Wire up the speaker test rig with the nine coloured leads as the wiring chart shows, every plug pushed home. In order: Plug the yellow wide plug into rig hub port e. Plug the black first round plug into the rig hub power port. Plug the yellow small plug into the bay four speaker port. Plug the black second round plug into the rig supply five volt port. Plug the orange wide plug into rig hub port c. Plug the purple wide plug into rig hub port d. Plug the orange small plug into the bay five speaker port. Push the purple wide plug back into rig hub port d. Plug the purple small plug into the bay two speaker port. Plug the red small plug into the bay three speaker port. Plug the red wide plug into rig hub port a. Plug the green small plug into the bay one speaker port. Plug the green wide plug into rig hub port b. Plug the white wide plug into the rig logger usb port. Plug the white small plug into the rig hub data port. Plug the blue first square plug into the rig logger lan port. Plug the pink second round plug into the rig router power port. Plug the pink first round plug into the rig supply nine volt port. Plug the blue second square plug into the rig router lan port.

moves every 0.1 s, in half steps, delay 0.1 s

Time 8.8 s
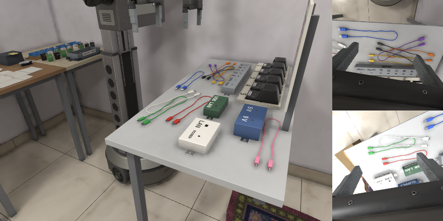C529 R483533458500600500564500577110e424453448 L534546552500600500564500577110e578461591

hold
R500500506504494504500
R500502512510484508500e518484511
R497530526518474513500e530494507
R495570538525466515500e540524491
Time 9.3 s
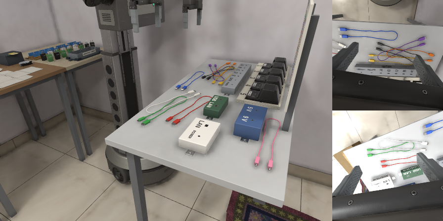C529 R483534460496600504559499581110e425453448 L534546552500600500564500577110e578461591

R490602550531462515500e547556476
R486612552532464513500e547574470
R482612555532466509500e541580471
R480608559530468505500e533584473
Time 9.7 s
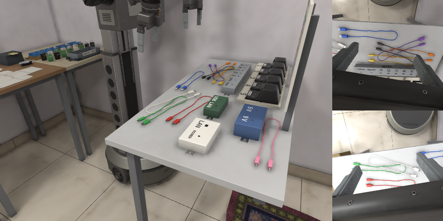C529 R481556470482596523536484592110e436465444 L535546552500600500564500577110e578461591

R478602563530470503500e533582479
R476602567532470501500
R474598567532472499500
R471596571532472497500
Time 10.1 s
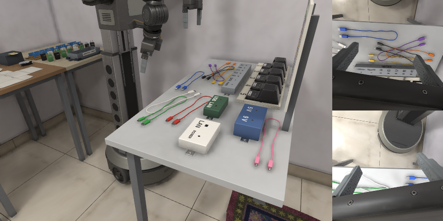C529 R477573482475590536519468593110e441477441 L534546552500600500564500577110e578461591

R471594575530474495500
R471592577530476493500e524586501
R469588579530478491500e518588499
R469588581530478491500e512596506
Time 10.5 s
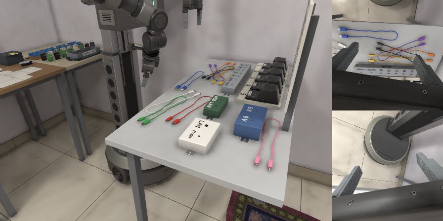C529 R471592496469581549502448586110e446495440 L534546552500600500564500577110e578461591

R469584581528480489500
R469586583529482485500
R469584585527482483500
R471582587527484481500e491608522
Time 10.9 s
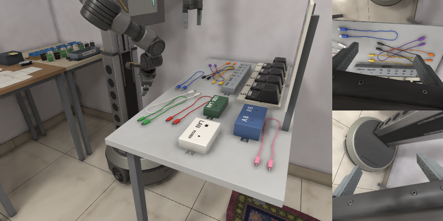C529 R464611514468572562484431571110e449519443 L535546552500600500564500577110e578461591

R473582587523484479500e489608528
R473582587521486479500e491600532
R475584585519486477500e499590538
R479584585517486475500
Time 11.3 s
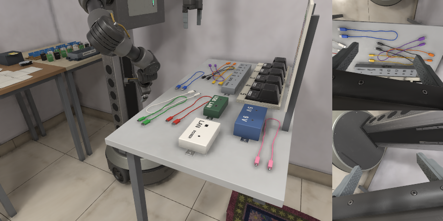C529 R458628532470566569466425557110e448539449 L534546552500600500564500577110e578461591

R481586583515486471500
R483590583511486468500
R485592582507486466500
R489594578503486466500e484586563
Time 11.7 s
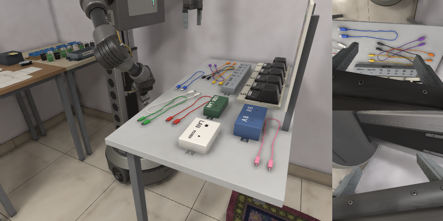C529 R455643546475565572449428547110e448552456 L535546552500600500564500577110e578461591

R493600572499484464500
R498602566495482464500
R504606560491480462500e495572580
R508612554485478461500e493570586
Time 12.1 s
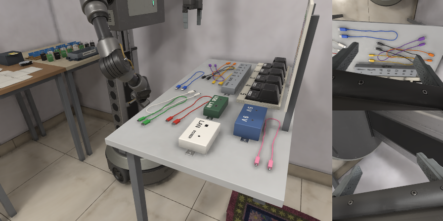C529 R454665562484571569425446538110e446571474 L534546552500600500564500577110e578461591

R512616542479474461500e491566590
R517618531473472461500e495558596
R518618513467468465500e498550600
R518614497463464471500e508540602
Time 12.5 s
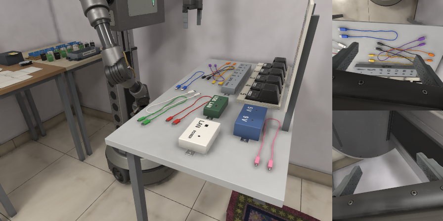C529 R457686568491582557410469530110e445581488 L534546552500600500564500577110e578461591

R517606477459462477500e512532601
R513596460457460482500e518524599
R506574452460464491500e515518587
R500554452466468499500e511512574
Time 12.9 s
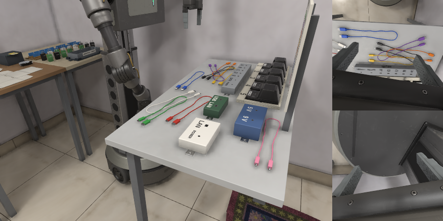C529 R459708562492596528401489508110e448588512 L535546552500600500564500577110e578461591

R497532464476480501500
R497514482488490502500
hold
hold
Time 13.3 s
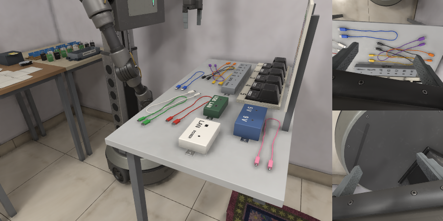C529 R459712557489598517401489499110e449589519 L535546552500600500564500577110e578461591

hold
L500498500
R500490500e498490502 L500490500e500490500
R500476500e498476502 L500474500e500474500
R500458500e500460496 L500458500e500460502
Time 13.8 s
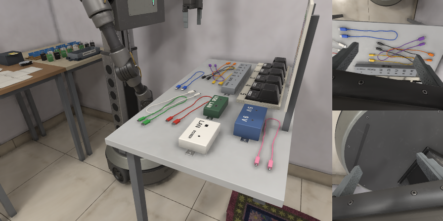C529 R459710557489598517401489499110e449587518 L535544552500600500564500577110e578459591

R500446500e500454486 L498446502e498450504
R500444500e500452486 L498446502e498448504
R500448500e500454492 L500450500e498450502
R500454500e500454502 L500454500e500456500
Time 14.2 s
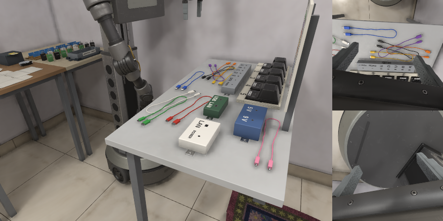C529 R459699557489598517401489499110e449578516 L534534552500600500564500577110e578449592

R500454500e500454502 L500454500e500454500
R500454502e500454502 L500454500e500454500
R500456500e500454502 L500456500e500456500
R500462500e500456512 L500462500e502460498
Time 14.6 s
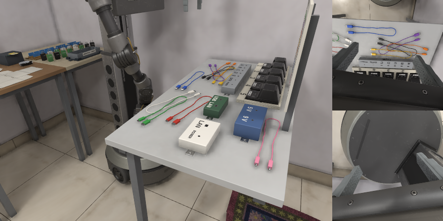C529 R459690557489598517401489499110e449569516 L534525552500600500564500577110e578440592

R500474500e501464522 L500474500e502470494
hold
hold
hold
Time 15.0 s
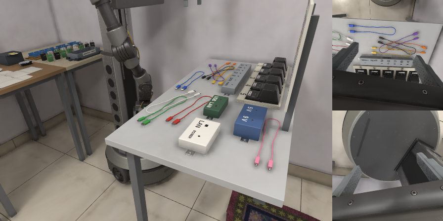C529 R459687557489598517401489499110e449564519 L534522552500600500564500577110e578436591

hold
hold
hold
B500500497
B500500490
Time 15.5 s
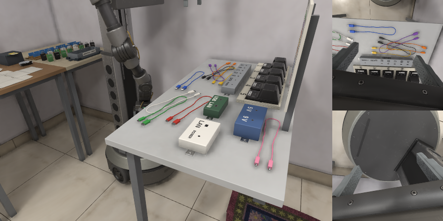C529 R459687557489598517401489499110e449565519 L534522552500600500564500577110e578436591

B500500481
B500500473
B500500465
L498500498 B499500458
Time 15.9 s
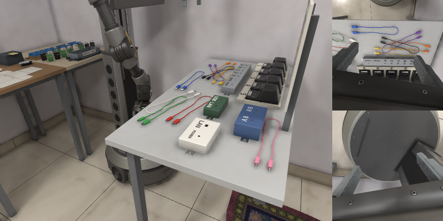C529 R457687557490598518401489504110e445565519 L533522548500600500568500574110e578436585

B499500451
B500500446
B500500439
B499500434
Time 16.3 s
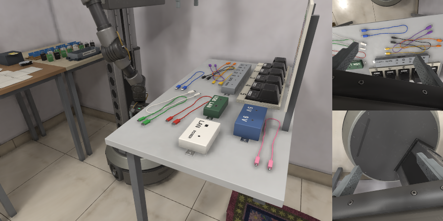C529 R452687556492598519402489518110e435565520 L525522536500600500577500563110e576436566

R498500500 L498500498 B499500429
B499500425
B499500422
B499500419
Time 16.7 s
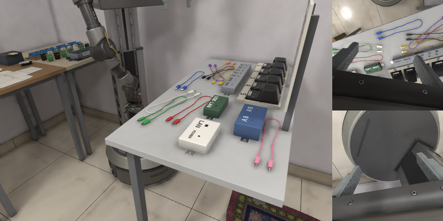C529 R443687555497598520409489541110e416565526 L510522519500600500590500543110e564436533

B500500416
B500500415
B499500415
B499500415
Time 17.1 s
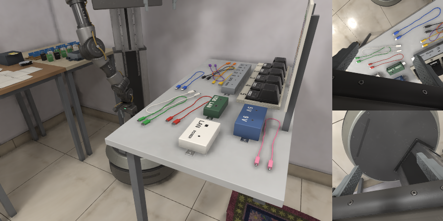C529 R434687557502598521422489562110e400565535 L490522506500600500598500520110e546436506

L498498502 B499500417
B499500418
B499500421
B500500424
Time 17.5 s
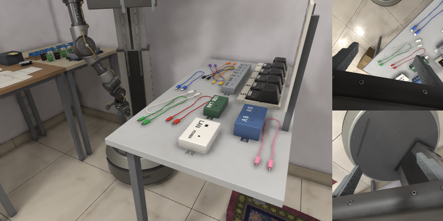C529 R426687562507598519440489579110e388565548 L467522498500600500600500495110e522436484

B500500429
B499500434
B499500439
B499500444
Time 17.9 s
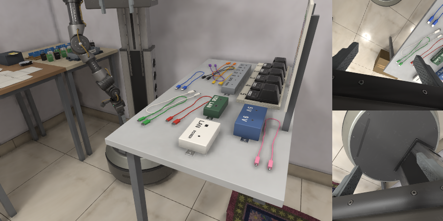C529 R421687566511598518455489589110e382565558 L449522496500600500597500477110e504436474

L502500500 B500500452
B500500459
B500500465
L502500500 B499500473
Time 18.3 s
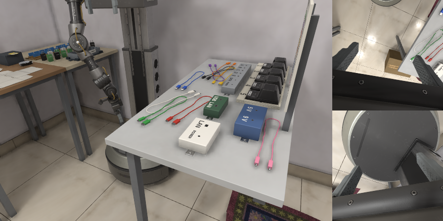C529 R417687570513598516469489594110e377565568 L435522496500600500593500463110e486436467

B500500481
L502498502 B500500490
B502500497
R500500498 L504500498 B508500503
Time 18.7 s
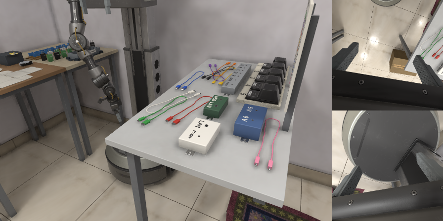C529 R416687572514598515475489596110e376565572 L429521498500600500590500457110e478436464

B518500507
B530500511
B541501515
B549501518
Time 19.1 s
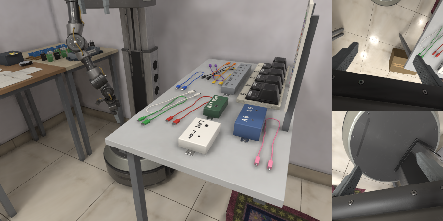C529 R412687563513598515473489596110e372565559 L428521490500600500591500459110e477436455

B556501519
L500500500 B563501521
B565501523
B568502524
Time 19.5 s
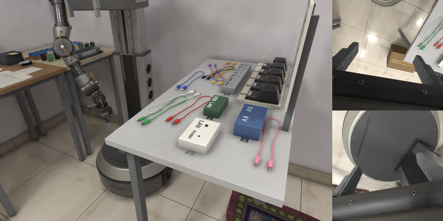C529 R404687538513598516467489594110e364565531 L424521465500600500593500464110e475436433

B567502524
L502500498 B566501521
B562501519
B556501520
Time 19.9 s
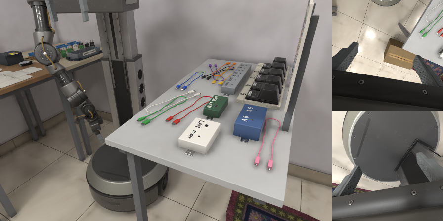C529 R397687509512598517461489591110e357565501 L421522438500600500596500471110e475436410

B548501518
B539501513
B529501509
B518500505
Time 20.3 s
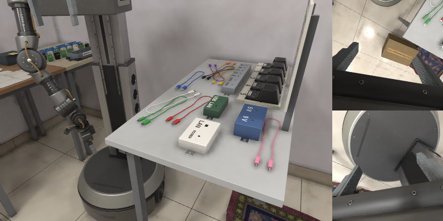C529 R393687489511598518456488589110e354565481 L421522419500600500597500476110e475436396

B507500502
B501500507
B499500518
B499500531
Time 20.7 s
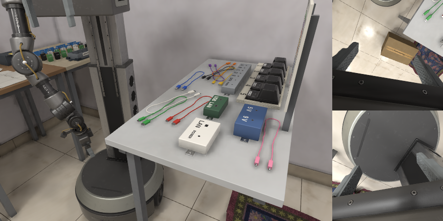C529 R392687486511598518455489589110e353565479 L421522416500600500597500477110e476436394

R502500498 B499500542
B499500552
L502500500 B499500560
B499500568
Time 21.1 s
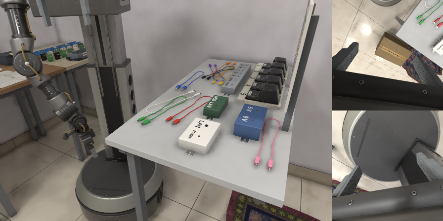C529 R396687483508598519444489582110e360565469 L434522418500600500600500490110e494436406

B499500573
L502500502 B499500576
B499500579
B499500580
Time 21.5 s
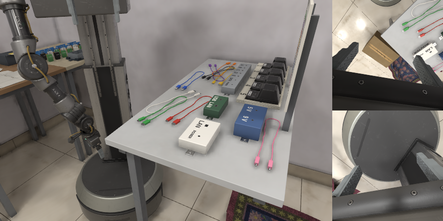C529 R402687480504598520429489570110e368565461 L452521424500600500600500509110e511436420

B499500578
B499500573
B499500569
B499500562
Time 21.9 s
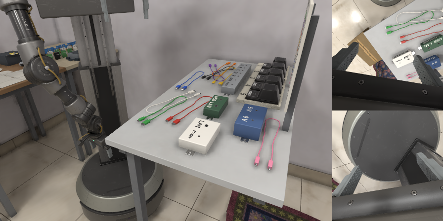C529 R410687478499598521415489551110e382565451 L472522435500600500595500532110e530436445

B499500555
B499500544
B500500533
L498500498 B500500522
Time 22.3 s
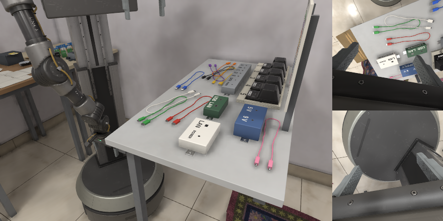C529 R417687478496598520407489536110e394565446 L485522446500600500588500548110e541436468

B500500510
L498500496
hold
hold
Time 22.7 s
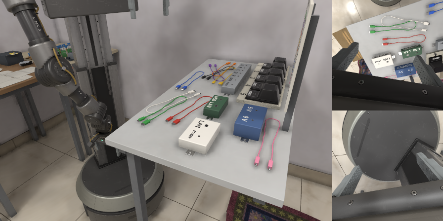C529 R418687478495598520406489533110e395565446 L487522448500600500586500551110e542436470

hold
L500500502
hold
hold
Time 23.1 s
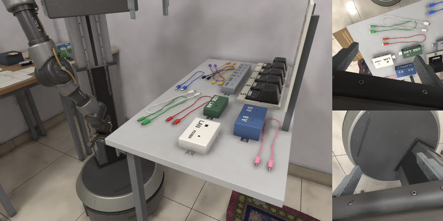C529 R418687478495598520406489533110e395565446 L487522448500600500586500551110e542436470

L498486496498488502460e498478512
L498472494498476502460e495460522
L498472492498458504460e501464524
L498484492498446508460
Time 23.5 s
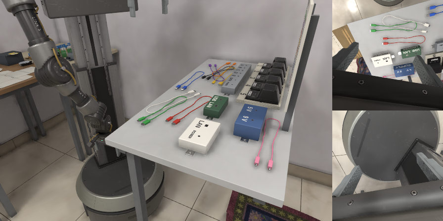C529 R418687478495598520406489533110e395565446 L487518447499600499580501559098e541431473

L498494490498440510460
L500500490500440510460
L502506492504438510463
L504510494506438512500
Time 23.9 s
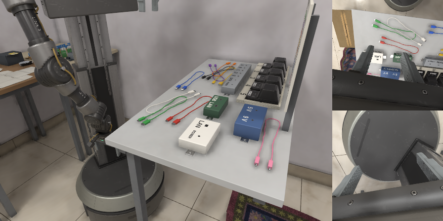C529 R418687478495598520406489533110e395565446 L487517445495600497555506583047e543432474

L506512496506438512500
L508514498508440512500
L510518500510440512500e525522515
L510520502510442510500
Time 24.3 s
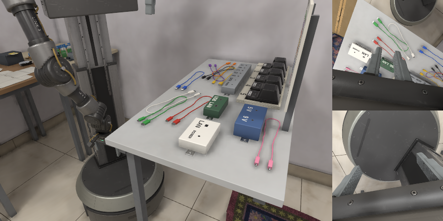C529 R418687478495598520406489533110e395565446 L488520444487599498510504599025e549438477

L510520504512440510500
L512520506512440510500
L516522509512440510500
L518524511514442510500
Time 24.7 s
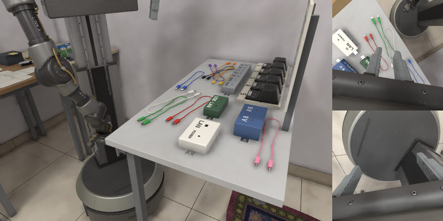C529 R418687478495598520406489533110e395564446 L490524445480598499470495595025e555444480

L518524511514442510500
L518524511514440510500
L520526513516440511500
L521528515516442511500
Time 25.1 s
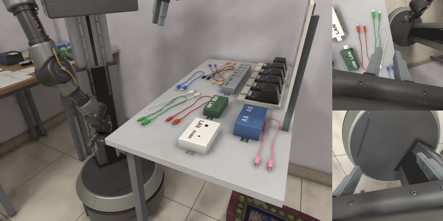C529 R418687478495598520406489533110e395564446 L494529447474596498436484575025e561451486

L525530517516442509500
L527530519516440509500
L527530521516440509500
L527530523516442509500
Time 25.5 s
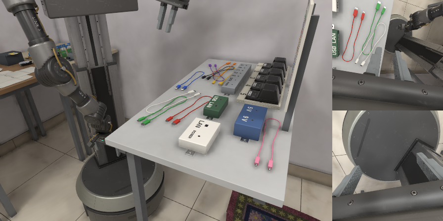C529 R418687478495598520406489533110e395564446 L499535451468595497413472541025e567458494

L529530523514442508500
L533532523514440508500
L535534525514440508500
L535536527514440508500
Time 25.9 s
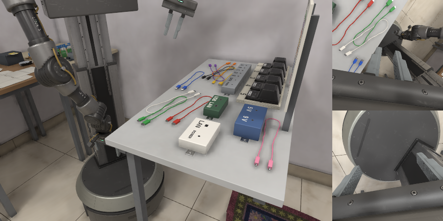C529 R418687478495598520406489533110e395564446 L504540454465593493406465506025e571464502

L537536531514440510500
L539536531514442510500
L541538533512442510500
L543540536512440512500e513526589
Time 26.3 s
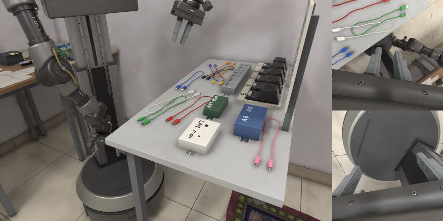C529 R418687478495598520406489533110e395564446 L511547460462592487415460465025e575471515

L545540536509438514500
L547538538509440514500
L549540540509442514500
L551542542509442516500
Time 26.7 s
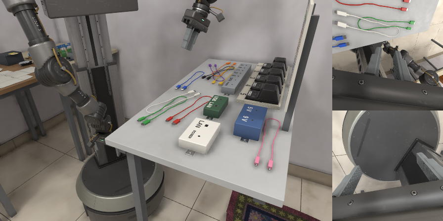C529 R418687478495598520406489533110e395564446 L521556468461589477444457429025e577478538

L550544544509442518500
L552544546507442518500
L554544548507442520500
L558546550507442522500
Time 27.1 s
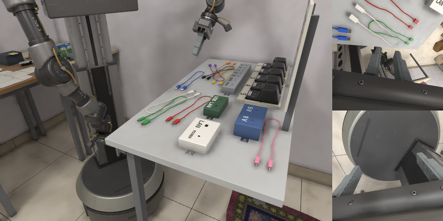C529 R418687478495598520406489533110e395564446 L531564477461586467482458411025e573481557

L558548552507444524500
L560550552507444526500
L560550554507444528500
L560552556507446530500
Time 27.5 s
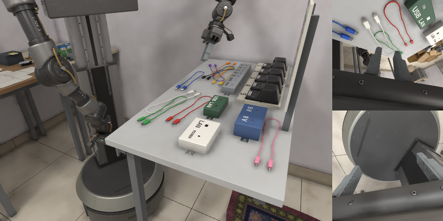C529 R418687478495598520406489533110e395564446 L542574487462581456524463410025e569482571

L560554556509448532500
L562556558509450534500
L560558558511452534500
L558560556513454534500
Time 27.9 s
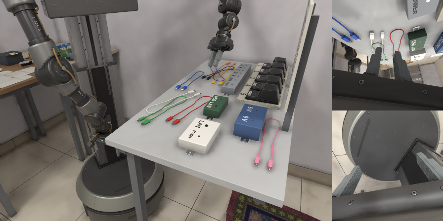C529 R418687478495598520406489533110e395564446 L554585498461575447561477424025e567483574

L552564552513458534500
L544564544511464528500
L531558531507478518500
L517550521
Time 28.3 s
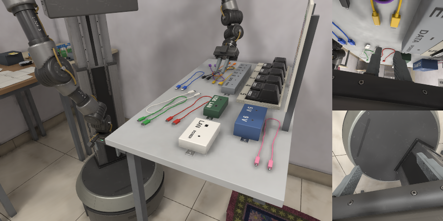C529 R418687478495598520406489533110e395564446 L564597508460571442581499442025e569489569

L508530510
hold
hold
hold
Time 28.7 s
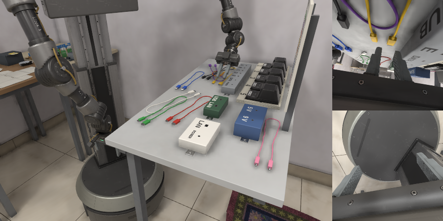C529 R418687478495598520406489533110e395564446 L566602510460571442582500443025e569492567

hold
L500516494
L500530492
L500536492
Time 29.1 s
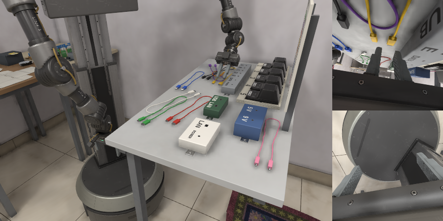C529 R418687478495598520406489533110e395564446 L566604510460571442582500443025e569494565

L500528498
L500516500500498498500e502512486
hold
hold
